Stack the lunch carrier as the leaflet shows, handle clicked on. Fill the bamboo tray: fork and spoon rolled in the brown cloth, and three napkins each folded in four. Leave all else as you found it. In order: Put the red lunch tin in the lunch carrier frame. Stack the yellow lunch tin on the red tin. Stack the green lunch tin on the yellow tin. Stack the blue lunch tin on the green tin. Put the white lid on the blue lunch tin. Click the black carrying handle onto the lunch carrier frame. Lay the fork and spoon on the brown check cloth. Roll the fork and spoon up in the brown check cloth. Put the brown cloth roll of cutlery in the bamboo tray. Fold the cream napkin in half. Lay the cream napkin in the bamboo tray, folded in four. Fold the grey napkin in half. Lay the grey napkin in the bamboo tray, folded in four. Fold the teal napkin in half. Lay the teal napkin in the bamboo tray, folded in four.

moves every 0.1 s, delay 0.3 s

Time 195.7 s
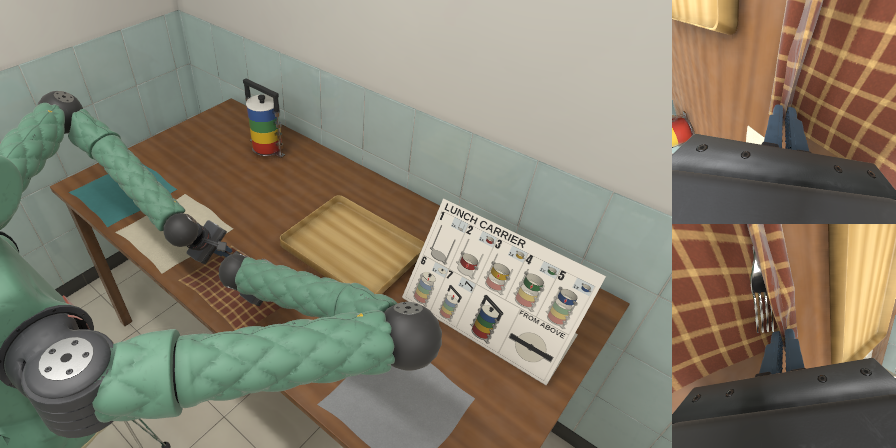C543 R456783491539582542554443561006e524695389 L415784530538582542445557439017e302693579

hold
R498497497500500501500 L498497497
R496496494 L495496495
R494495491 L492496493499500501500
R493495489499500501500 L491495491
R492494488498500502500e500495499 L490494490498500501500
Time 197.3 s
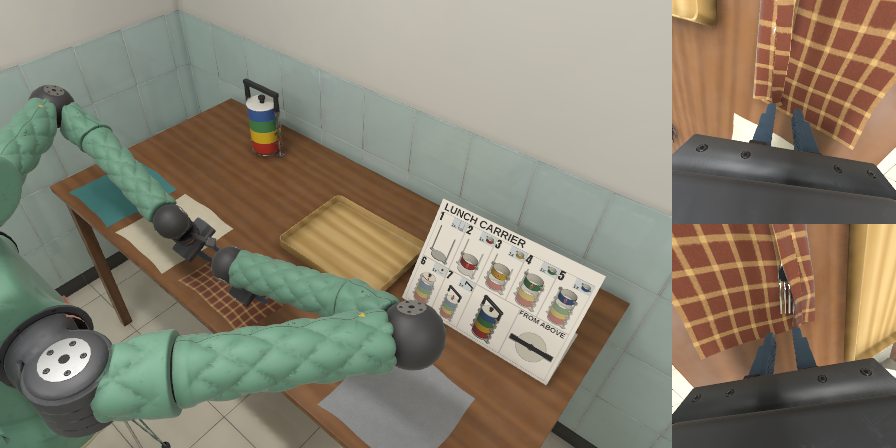C543 R449776482529590532560457567024e525690386 L406778522529590532440543433024e298687579

R494493494495500505500 L494492494495500505500
R493494493495500505500 L494494493495500504500
R493496493495500504500 L493496493495500504500
R492498493495500504500e499497504 L492497492495500505500e500500500
R491500492495500505503 L491499491495500505503e502497500
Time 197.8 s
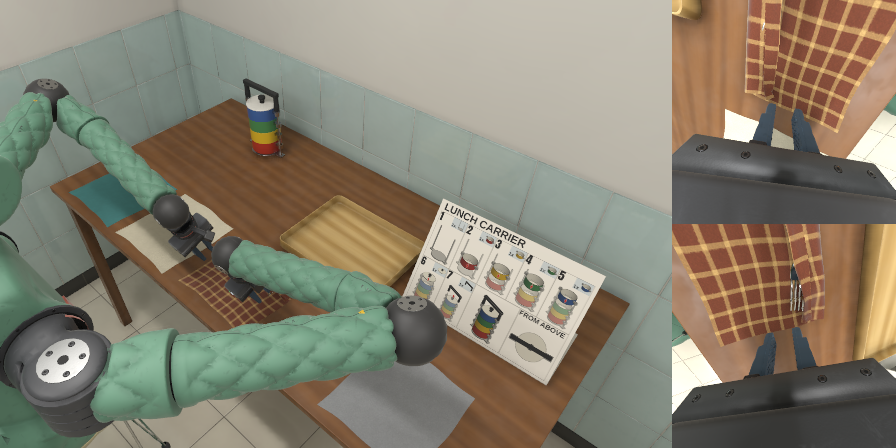C543 R445773479520595522564470571024e525687386 L402774519520595522436530429024e295683579

R490502491495500505500 L491501490495500505500e503500500
R490503491495500504500 L491501490495500504504e500502500
R490503492495500504500 L490502490495500504500
R490503492495500505500 L490502490495500505500
R490503491495500505500 L491502489495500505500
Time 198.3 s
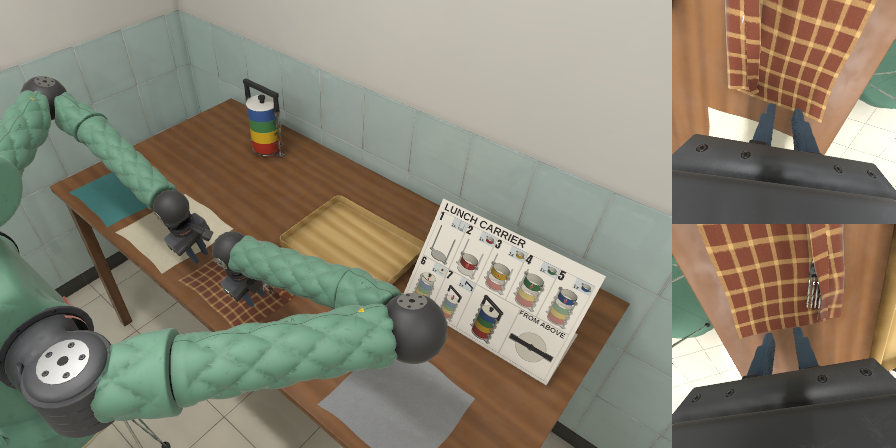C543 R441773475512598513566482573027e524686387 L398774514512598513434517427028e295682579

R490503491495500504500 L491502489495500504500
R491503492496500504503 L491502491496500504500
R493502493496500503500 L493501493497500503500
R495501495497500502500 L495501493497500503500
R496500496498500502500 L496500495
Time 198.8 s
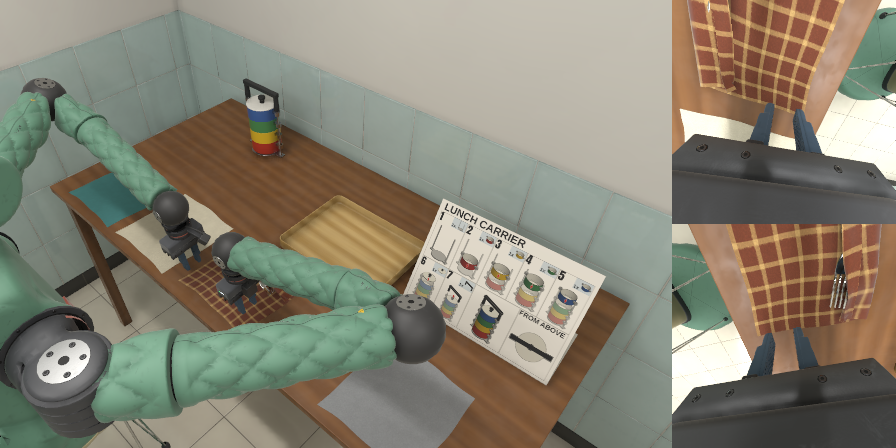C543 R436775471504600504567494574027e524688388 L393775510504600504433506426028e294683579

L498500497499500501500
R499499499
hold
hold
hold
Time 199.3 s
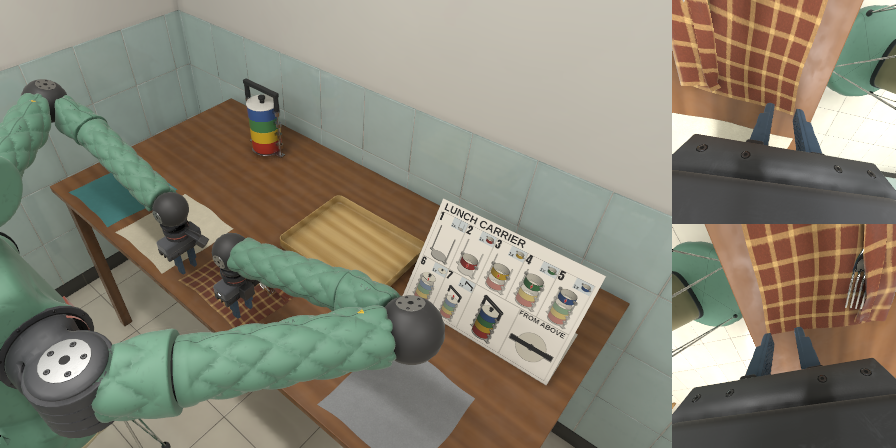C543 R434776469500600499567500574030e524689388 L391776507500600500433500426028e294684579

R499501498 L499500499
R498503498500500500497 L499502499
R498504497 L498504498
R497506497 L498506498500500500497
R496508497 L498508498
R496509496501500500495 L498509498501500500496
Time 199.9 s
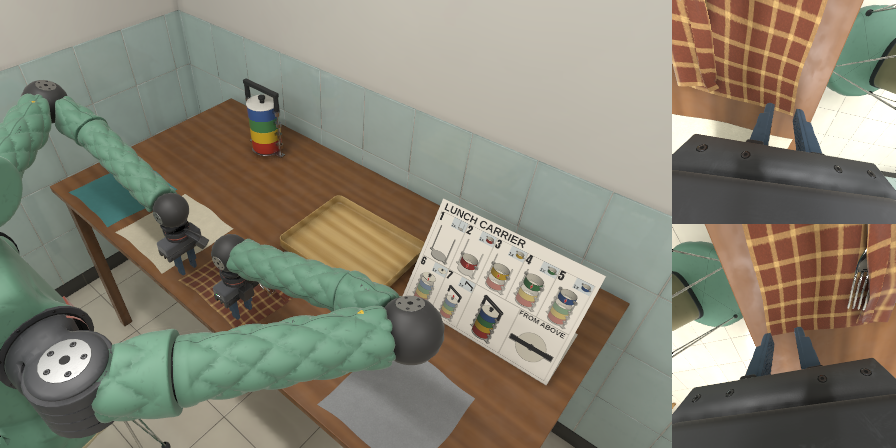C543 R433777469500600499567500574030e524690389 L390777507500600500433500426028e294685579

R496510496e499507502 L498509498
R496510496e499507503 L498509498
R495510496e499506504 L498510498
R495510496500500500497e500508502 L497510498500500500496
R496508496 L498508498
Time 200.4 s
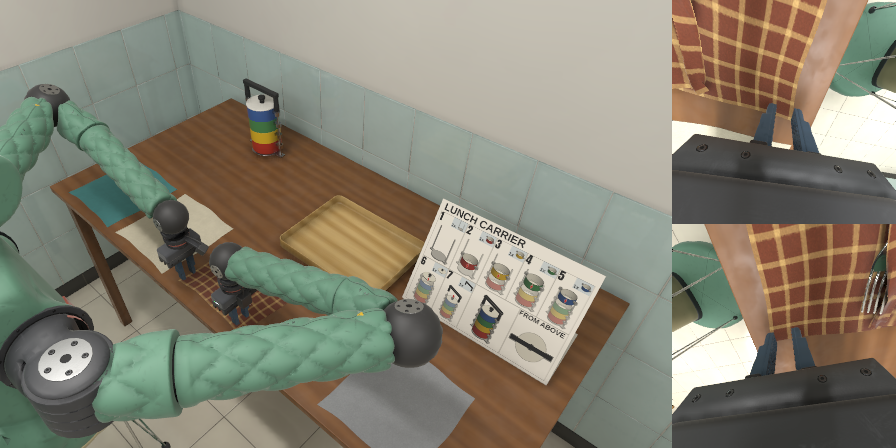C543 R431783467500600500567500574022e524693389 L389783506500600500433500426023e295688579

R497507496 L498507498
R498505497 L499505499
R498504498 L499503499
hold
hold
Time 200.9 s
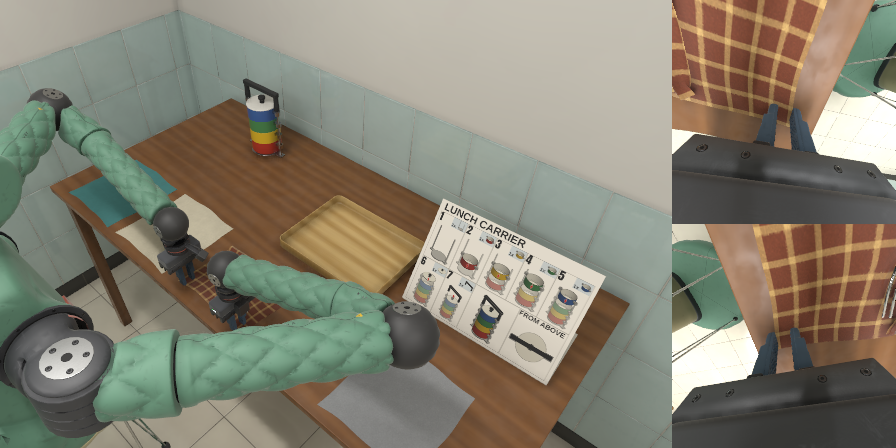C543 R429788465500600500567500574019e523697391 L388788506500600500433500426019e296691579

L500499499
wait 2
R500500499 L500500499
R500501499 L499501499
R499502499 L499501499
R499501499500500500490 L500501499500500500491
R500502499500500500490 L500502499500500500491
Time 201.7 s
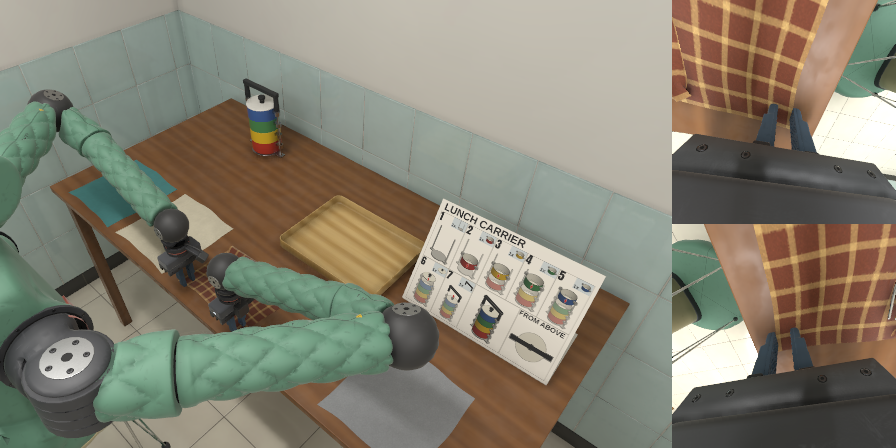C543 R429789465500600500567500574019e523698391 L388789506500600500433500426019e296692579

R500502499500500500490 L500501499500500500491
R500502499500500500504
R500501499500500500497 L500501499500500500497
hold
R500501499500500500496
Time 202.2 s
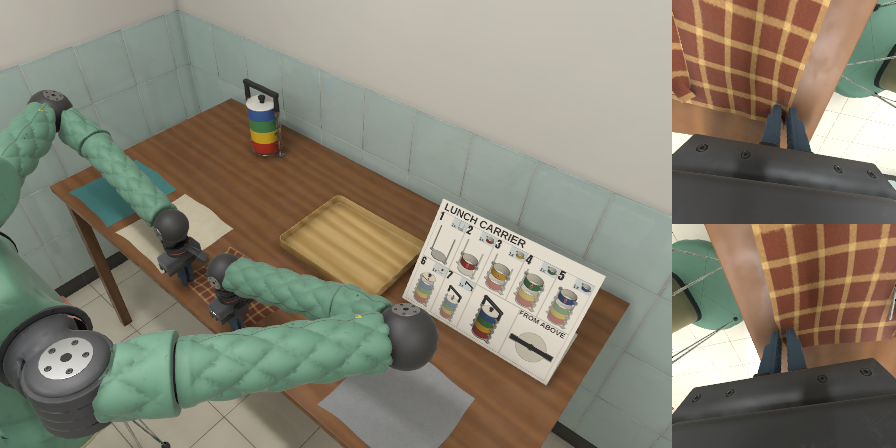C543 R429789465500600500567500575009e523698391 L388789506500600500433500426010e296692579

R500501499500500500506 L499501499500500500505
hold
hold
hold
hold
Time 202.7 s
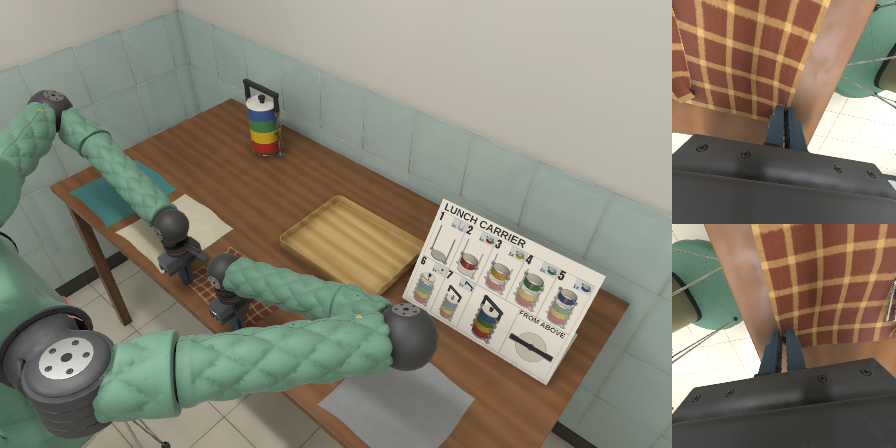C543 R429789465500600500567500575008e523698391 L388789506500600500433500426004e295692579

hold
R500502499
hold
R500501499
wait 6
R499502499
hold
R500501499
hold
L500502499
hold
R500502499 L499501499
hold
hold
R500501499
hold
hold
hold
hold
hold
R500502499
hold
hold
R500501499 L500502499
hold
L499501499
R500502499
hold
hold
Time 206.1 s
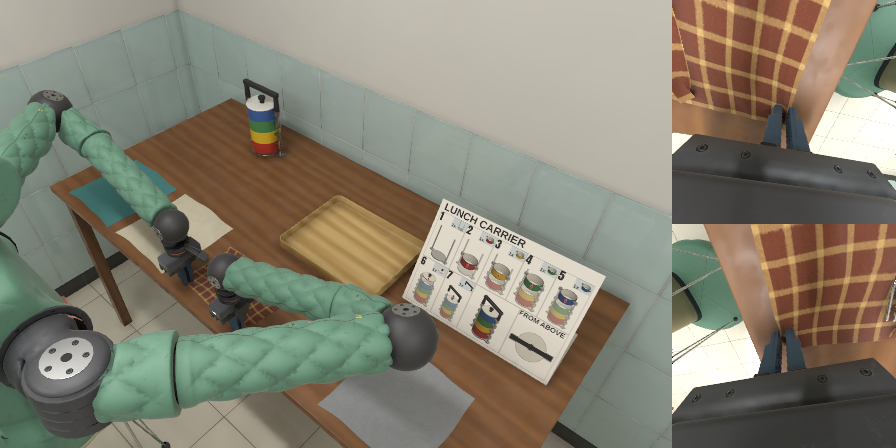C543 R429789465500600500567500575008e523698391 L388789506500600500433500426008e295692579

R500501499
hold
hold
hold
hold
R500502499
L500502499
hold
R500501499500500500495 L499501499500500500495
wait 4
R499502499
hold
hold
R500501498 L500502499
hold
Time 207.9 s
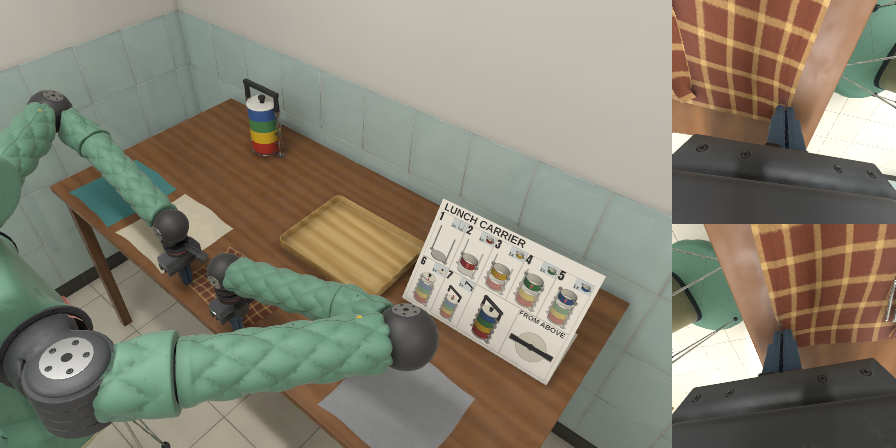C543 R429789465500600500567500575002e523698391 L388789506500600500433500426002e295692579

R500502499 L499501499
hold
hold
hold
R500501499
hold
hold
R500502499
hold
L500502499
R500501499
hold
R500502499 L499501499
hold
hold
R500501499
hold
hold
R500502499
hold
hold
R500501499 L500502499
hold
hold
R500502499 L499501499
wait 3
R500501499
hold
L499502499
R500502499
L499501499
hold
R500501499
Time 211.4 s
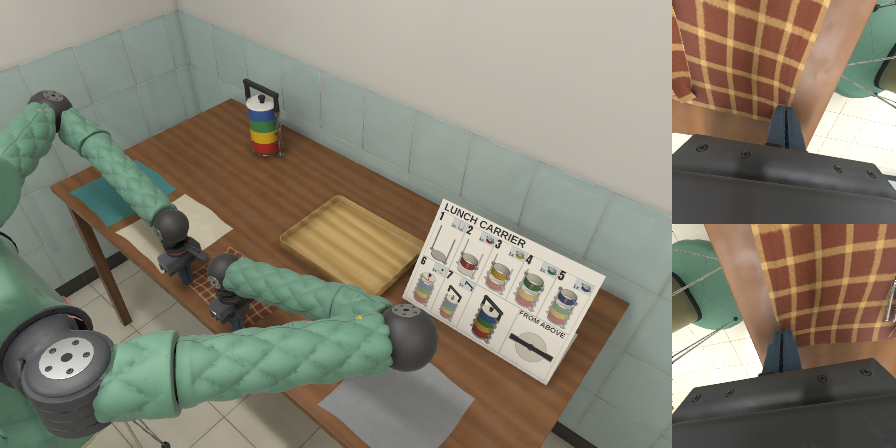C543 R429789465500600500567500575002e523698391 L388789506500600500433500426002e295692579

hold
L499502499
R500502499
L499501499
hold
R500501499
hold
L499502499
R500502499
L499501499
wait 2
R500499499 L500499500
R501495500 L500495500
R501491501 L501491501
R502487501 L502487501
R503484502 L503485503
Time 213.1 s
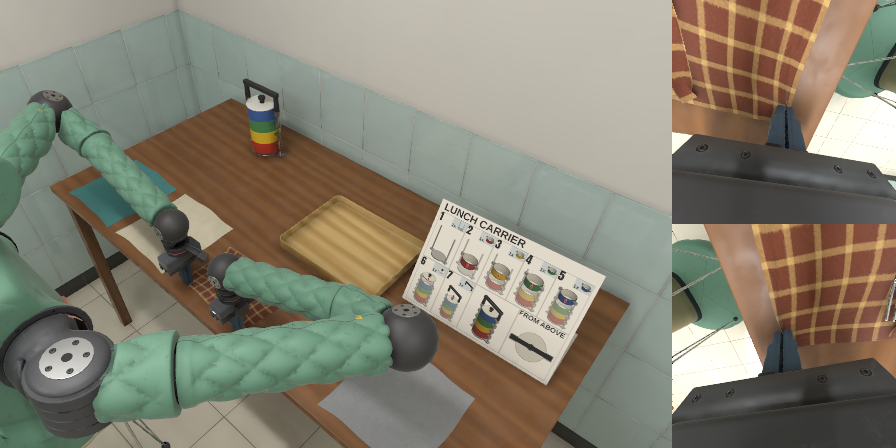C543 R429789466500600500567500575002e523698391 L389789506500600500433500426002e295692579

R505483505500500501500 L505485505500499501500
R508484507499500501500 L507485507499499502500
R510485508498500501500 L509485508498500502500
R509486509498500502500 L509486508
R509487509 L508487509499500501500
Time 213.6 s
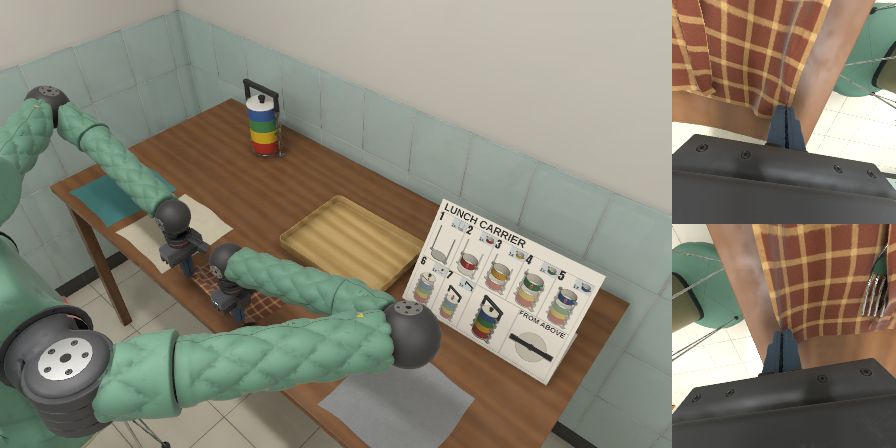C543 R432781468499600499567501575002e524693389 L391781509499600499434498425002e295688579

R510487509499500501500 L508488509498500502500
R510488510498500502500e500492502 L509488509e507491500
R511489510498500502500 L510489510499500502500e506493501
R511491510498500501500 L510491510498500502500e507497500
R512492511498500501500 L511492510498500502500
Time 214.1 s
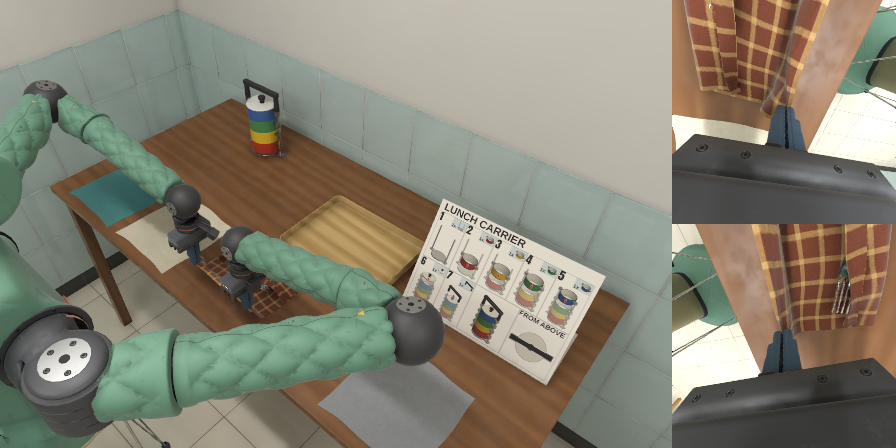C543 R438774474495600496567506574002e524688388 L396775514496600496434494425002e296683579

R512493511498500502500 L511492510
R512494511498500502500 L511494511499500501500
R512495512498500501500 L511495511498500502500
R512495512498500501500 L512495512498500502500
R513496512498500501500 L512496512498500502500
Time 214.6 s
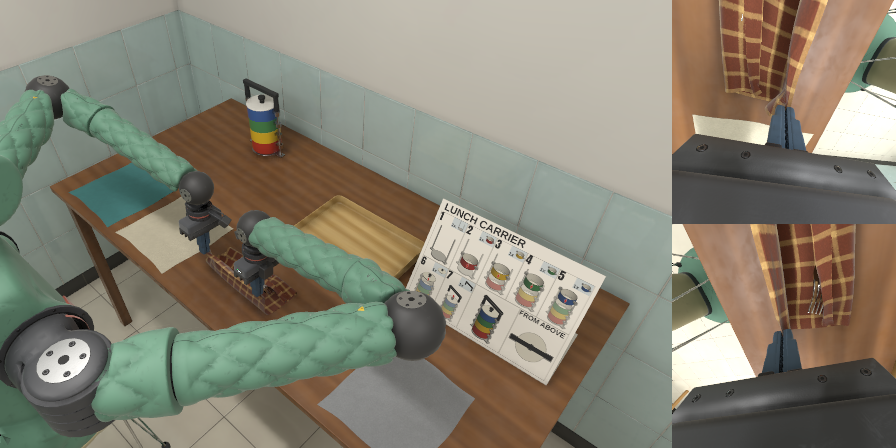C543 R444771480492599492566511574002e524686388 L402771520493599492434490426002e298681579

R513496512499500502500 L511496511498500502500
R512497512499500502500e499500507 L511497511e511499500
R513498512498500501500 L512498512499500501500
R513498512498500501500 L512498511498500502500
R512500512498500502500 L511500511498500502500
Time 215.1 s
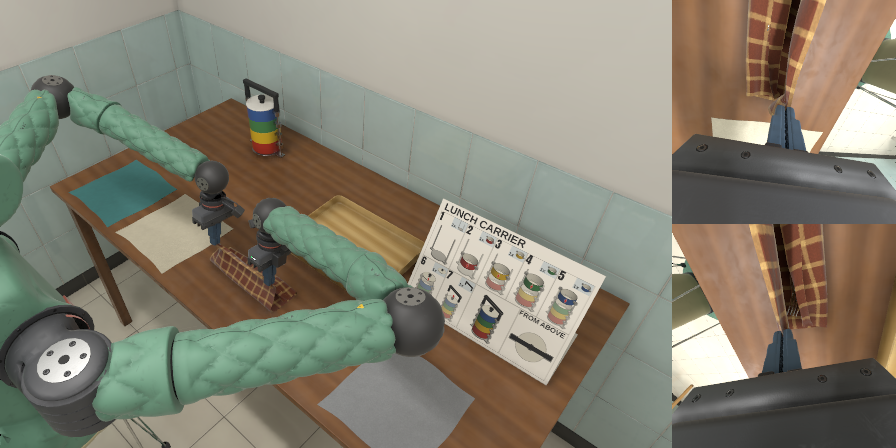C543 R451769487489599489566515574002e524686390 L408770526489599488434484426002e301681579

R512500512498500502500 L511501512498500502500
R512501512497500502500 L511502512498500503500
R512502512497500502500 L511502511498500503500
R512502511498500502500 L511503511498500502500
R513502512498500502500e497505512 L511503511497500502500e516504499
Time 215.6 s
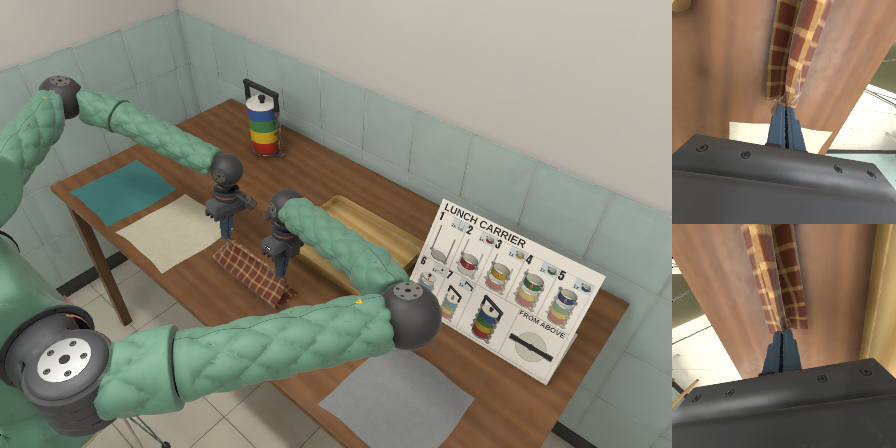C543 R458769495485598484565522573002e523687394 L416770534485598484435478427002e308682579

R513503512498500502500e496503515 L511503511498500502500
R512503512498500502500 L511502511498500502500
R510502510498500501500 L509503510498500502500
R509501508498500501500 L508502508
R506500506 L506501506499500501500
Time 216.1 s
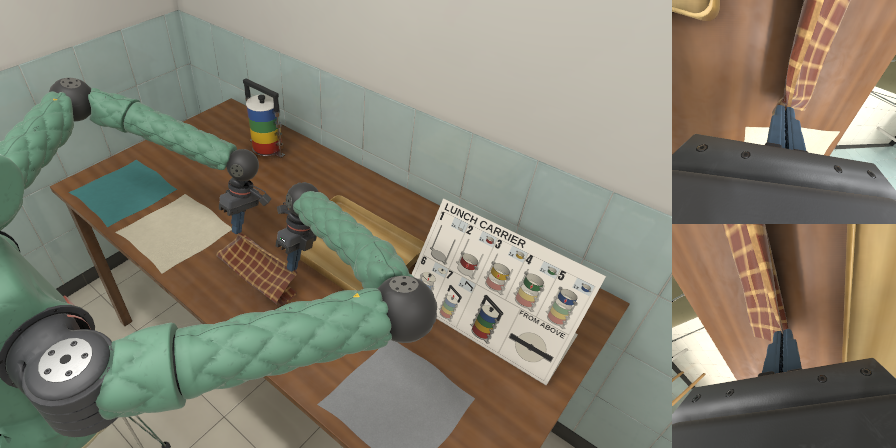C543 R465772502481596480564528572002e522688399 L422773541481596479436472428002e314684579

R504500504 L504499504
R502500501500500500500 L502499502
R501499499
hold
hold
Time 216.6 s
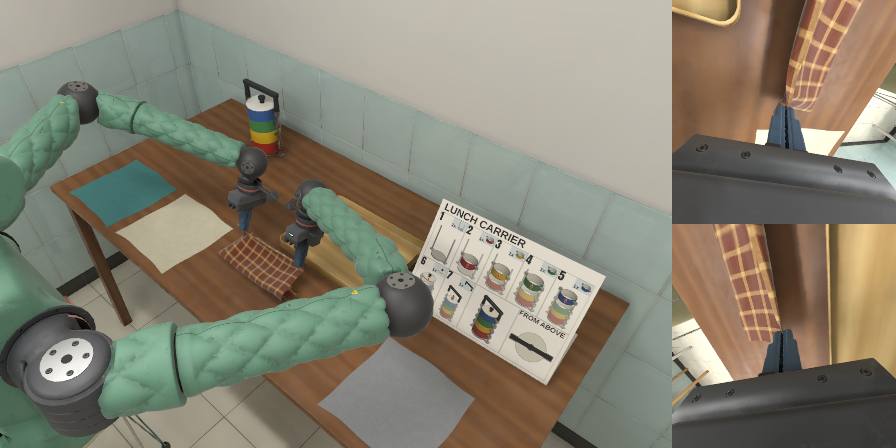C543 R469773506479595478564530571002e521689402 L426774544480595477437469429002e317685578

hold
R500499500499500500500 L500499500500500501500
R501499501 L501499501
R502500501499500501500 L502499502499500501500
R502500501499500501500 L503499503
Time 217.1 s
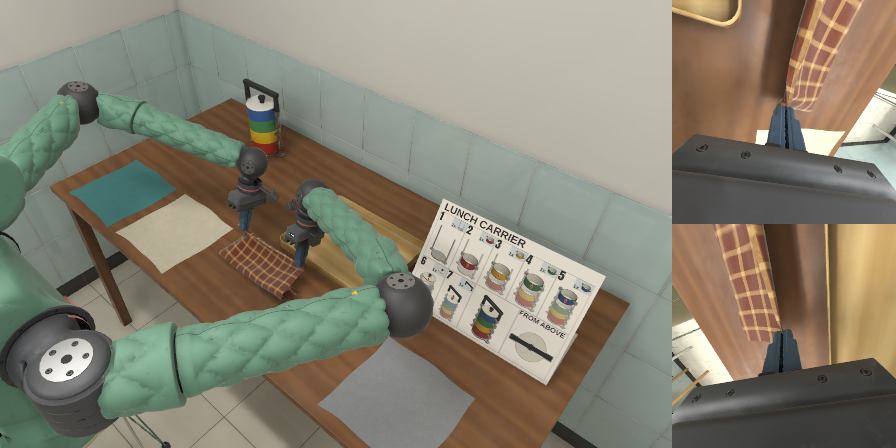C543 R469773506479595478564530571002e521689401 L426774544480595477437469429002e317685578

R502500502498500501500 L504500503499500501500
R503499503498500502500 L504500503498500502500
R503500504498500502500 L504500504498500502500
R503501503 L505500505e514504498
R503501503498500501500 L505500505499500501500e514502498
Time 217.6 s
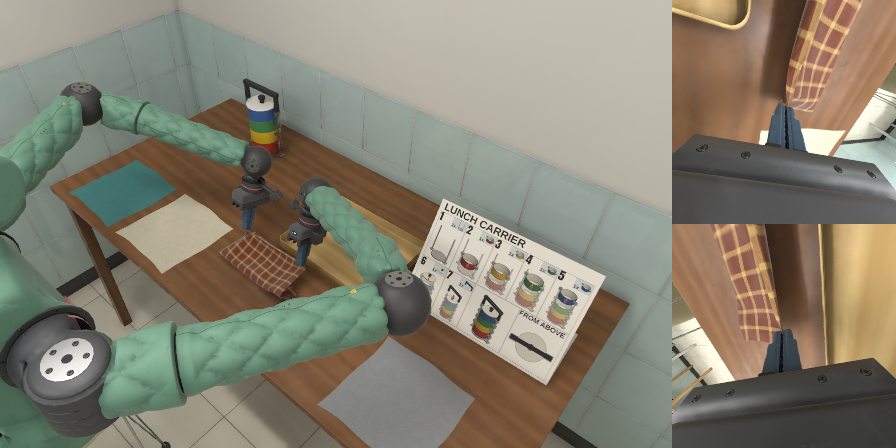C543 R470773507477594475563534570002e520691404 L428774546477594475438466430002e320686578

R502500503498500502500 L504500504498500502500
R502502503498500502500 L503502503498500502500
R503503502498500502500 L504503503498500502500
R502503502 L504503503498500502500
R502503502499500501500 L503503503498500502500
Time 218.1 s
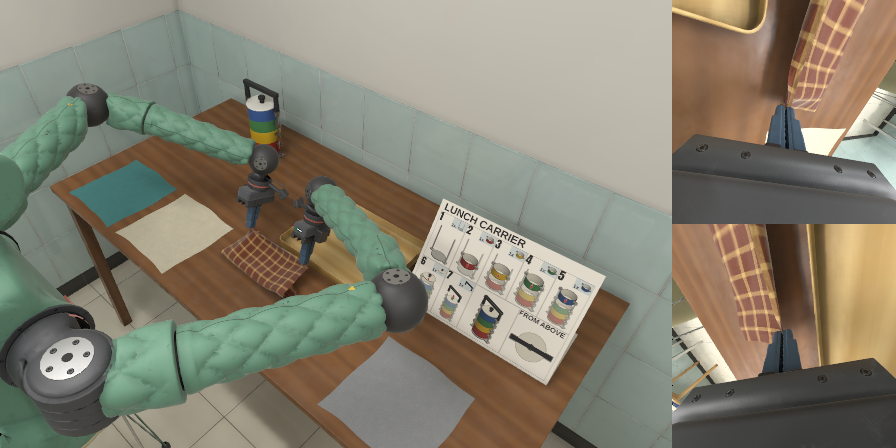C543 R472775510474592471562539568002e519692407 L430776549474592471439461431002e324687577

R501502501498500501500 L502502502
R501501501498500501500 L502502501499500501500
R501501501499500501500 L501501500499500501500
L501501500499500501500
R500499500
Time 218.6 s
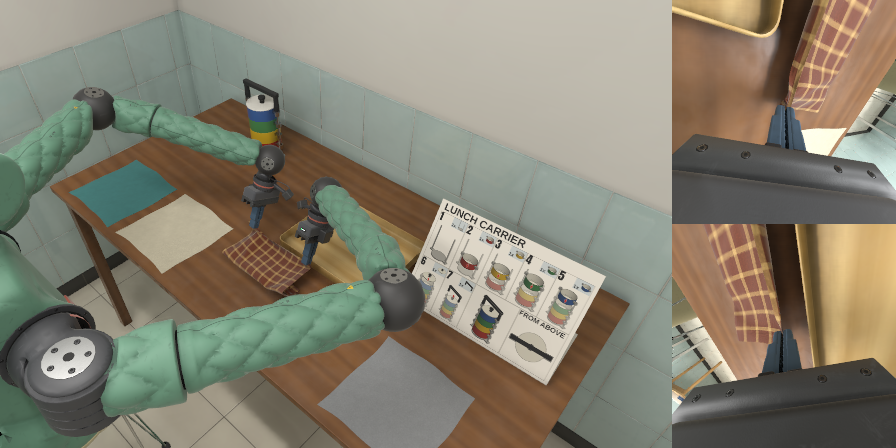C543 R473777511471591468561543567002e518694409 L432778551472591469440458432002e326689577

hold
hold
hold
hold
hold
hold
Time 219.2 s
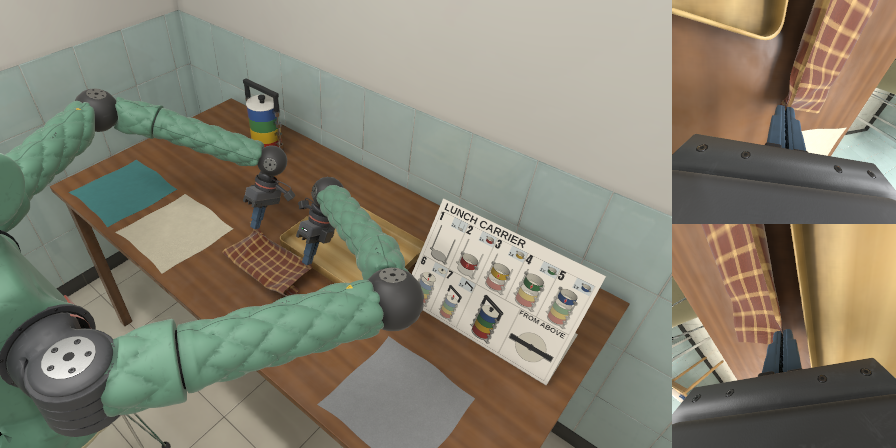C543 R474777511471590468560543567002e518694409 L433778551471590467440456433002e328690576

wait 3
R499500499 L499499499
R499501498500500501500 L499501499499500501500
R499502498 L499503499
R499503498499500500500 L500504499498500501500
R498504498 L499504499498500502500
R498505498499500501500 L499505499498500502500
R498505498 L499506499498500502500
R498505498499500501500e496506509 L499507498497500502500
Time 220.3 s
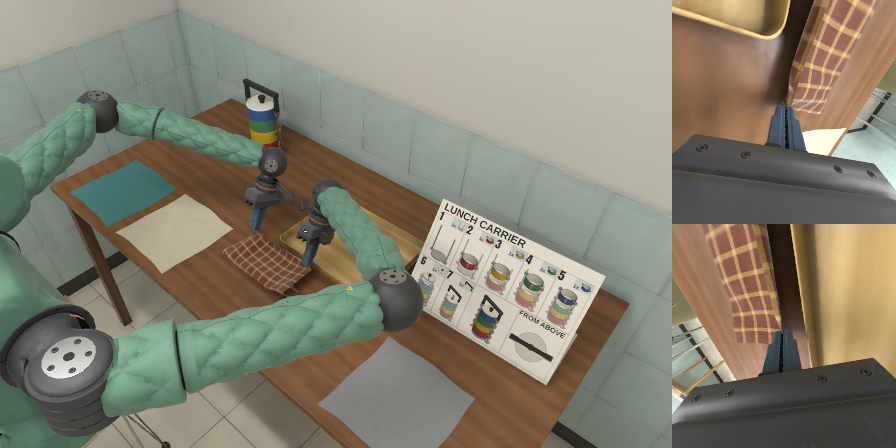C543 R473779511470590467560544566002e518696410 L433780551469588465441453434002e329692576

R499504498 L499506498498500502500
R499503498 L499504499499500502500
R499503498 L499502499499500501500
R499501498 L500501499499500501500
hold
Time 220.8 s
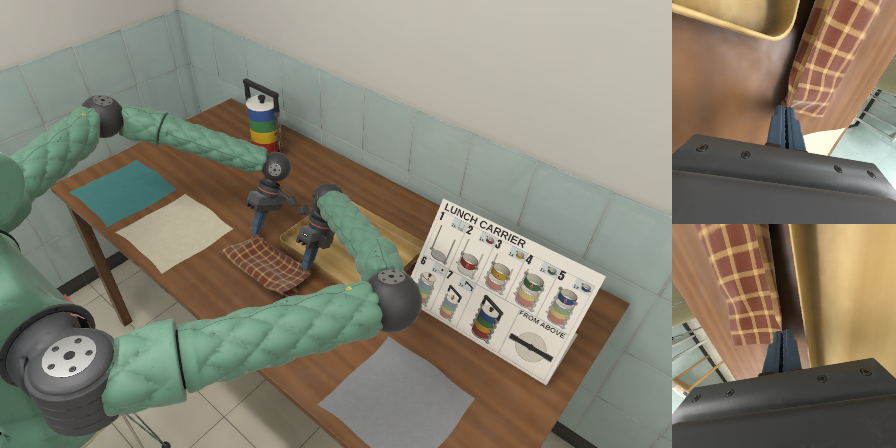C543 R473782511469589466559546566002e518697410 L433784551466586462443449436002e331695576

L499499499
hold
L499499499
R499499499500500500514 L499499499500500500517
hold
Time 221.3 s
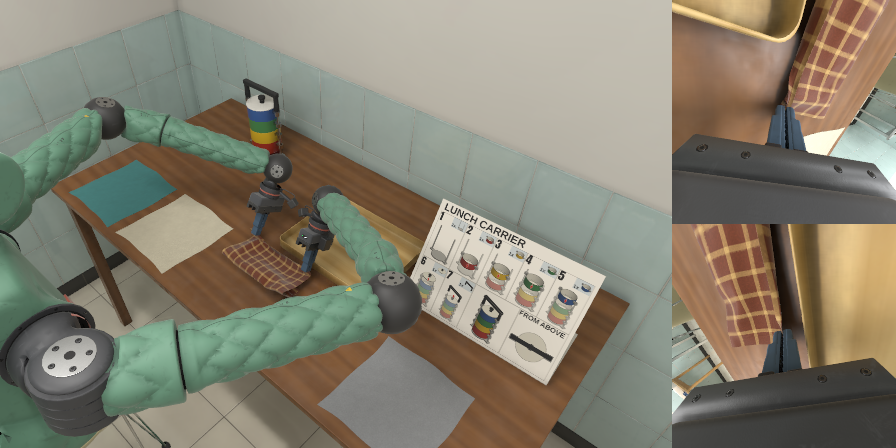C543 R473783510469589466559546566002e518698410 L432785551464585461444447436002e332696575

hold
hold
hold
hold
R500496500 L501496501
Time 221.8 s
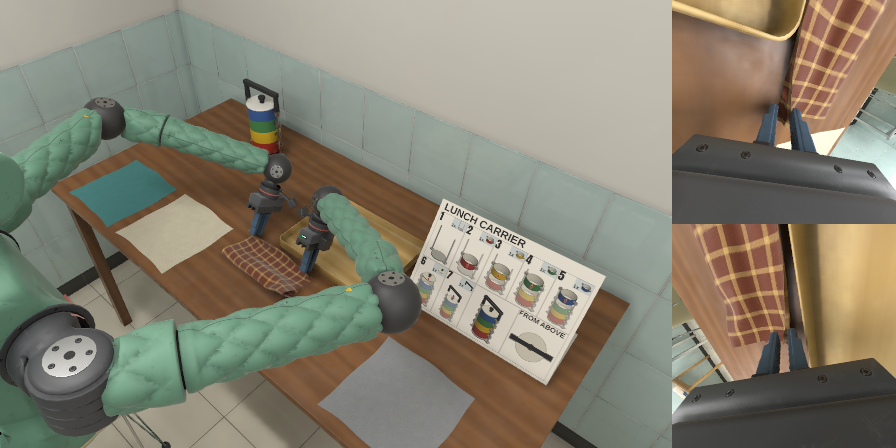C543 R473783510469589466559546566016e518698410 L432785551464585461444447437019e332696575

R501493501 L503493502501500499500
R502490501501500499500 L504490504
R502487501 L504488505501500499500
R502486502501500499500 L504486505502500498500e508495498
R501485502502500498500 L503485504503500497500e505492500
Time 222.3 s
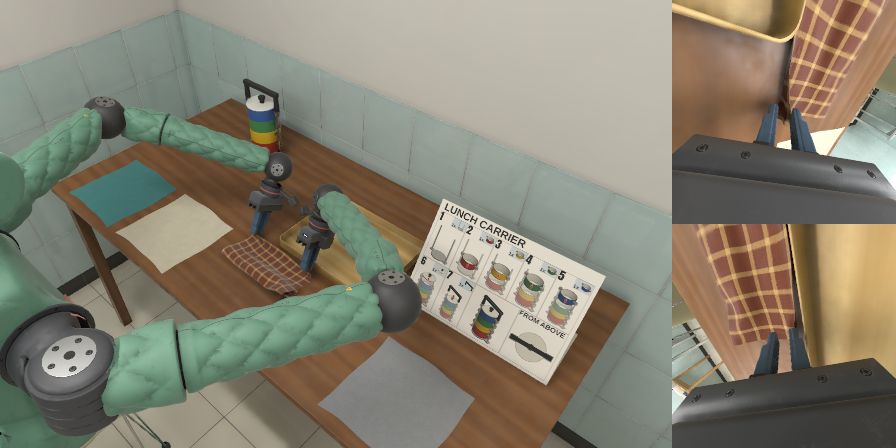C543 R473781511469589466560546566016e518697410 L434783552465585461443448436019e332695575

R499486501504500497500e500495502 L502486500504500496500
R497489499504500497500 L500490496505500495500
R496487500505500496500 L500487495506500495500
R495491498505500495500 L497491494506500495500
R496491498505500496500 L497491494506500495500
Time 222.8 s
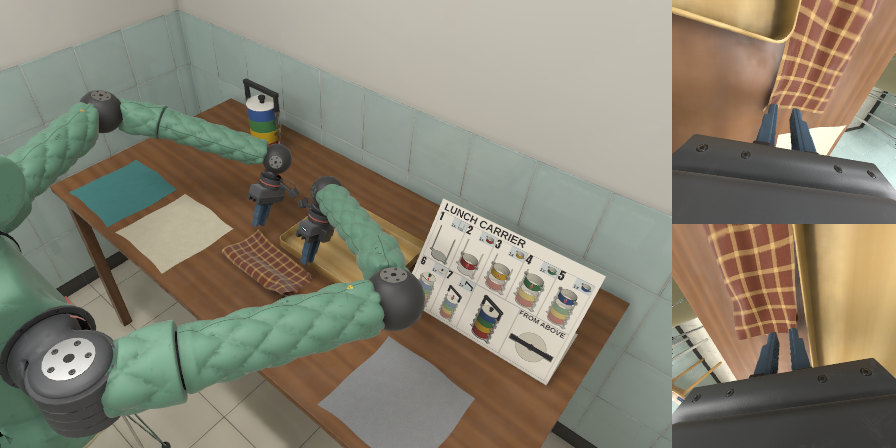C543 R474774512473592471561540568016e519692408 L435777553471590467440456433019e330689576

R495492498504500496500 L498490494505500495500
R494494498504500496500 L498491493505500495500
R492495497505500496513 L498492493505500495505
R490496495505500496500 L496494490505500496500
R488498494504500496525 L495496487505500496511
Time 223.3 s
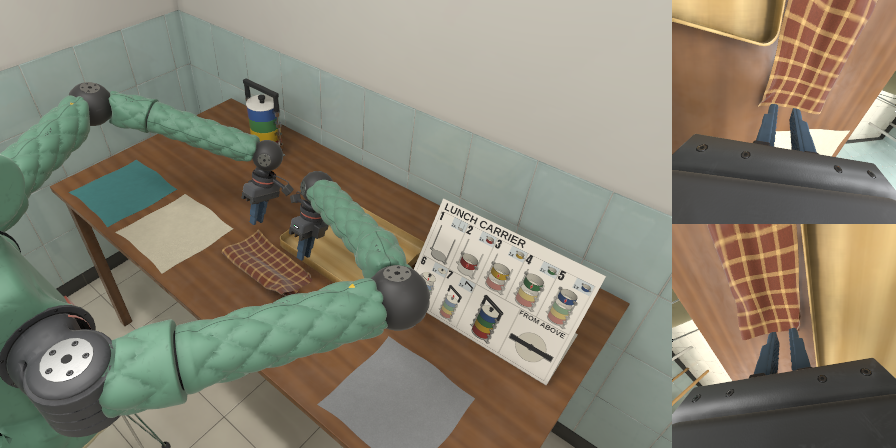C543 R471770511481596479564529571016e520688405 L434772550479595477437469429019e324685577

R486501493504500496500 L493499485505500496500e499497500
R485503492504500496512e500500501 L492501483505500496509
R485503492504500497500e500501502 L492502482504500496500
R485502492504500497512e499503503 L492502482504500496508
R485504492504500496500e500504502 L491503481504500496500
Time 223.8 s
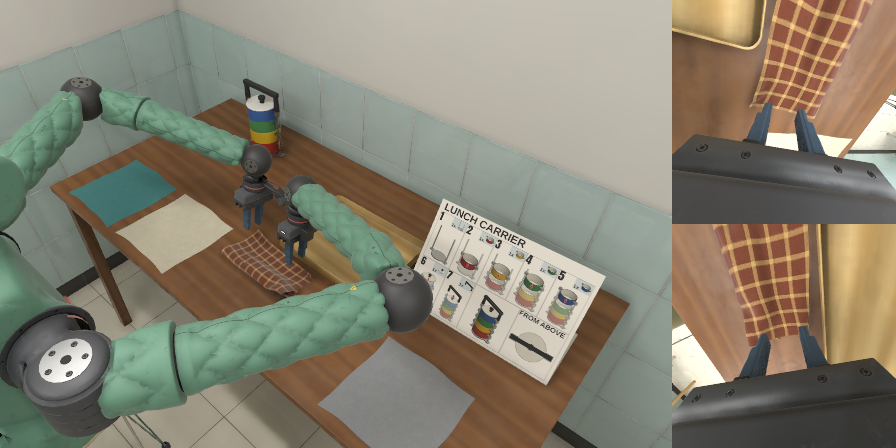C543 R464771508488598487566517573052e521686402 L431772543487598486435481427042e320681578

R485503492504500496512e500504502 L492502481505500496509
R485503492504500497500e499504503 L492502481505500496500
R485503492504500497508e500504502 L492502482504500496506
R487502493504500497500e500504503 L493501484503500497500
R488501494503500497504e499503504 L494501486503500497503
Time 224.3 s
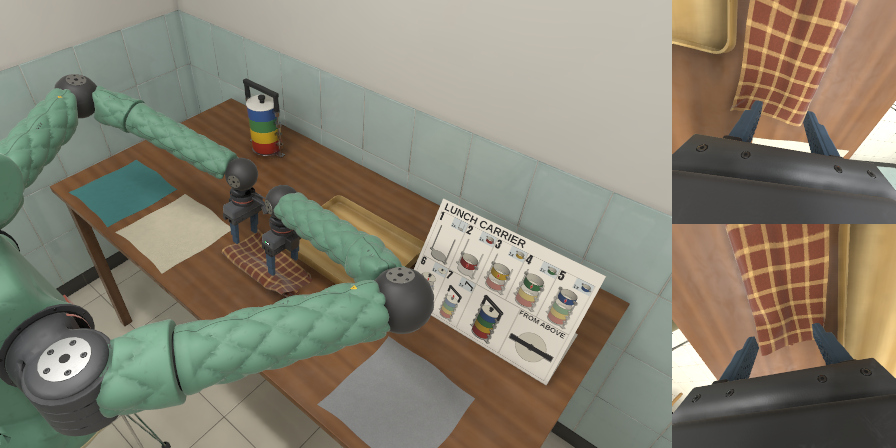C543 R456773504495600495567507574076e521686402 L427774533495600495434493426059e317680578

R491501495502500498500e499503504 L495501489503500498500
R494500497502500499500 L496500493502500499500
R497500498501500499500 L498499496
hold
hold
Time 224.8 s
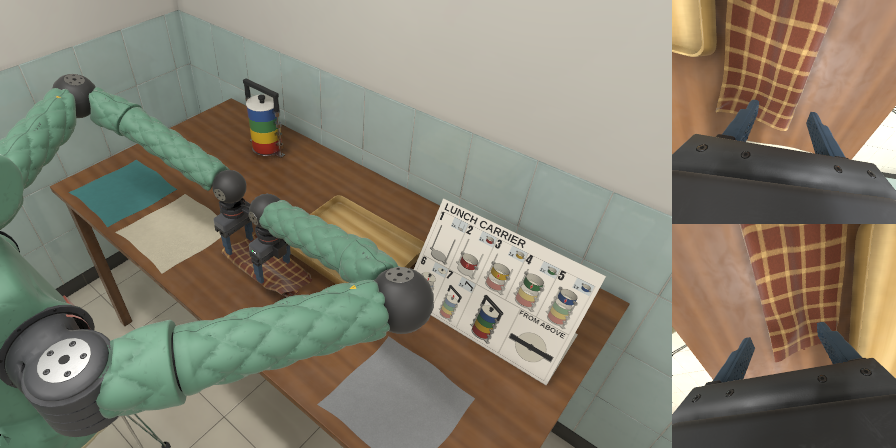C543 R451774502499600500567500574088e521686402 L424775527500600500434500425068e316680578

hold
R500499499 L499500499
R500501499 L499501499
R500503499 L500503499
R499504500 L500504499500501499500
R499505500 L500504499
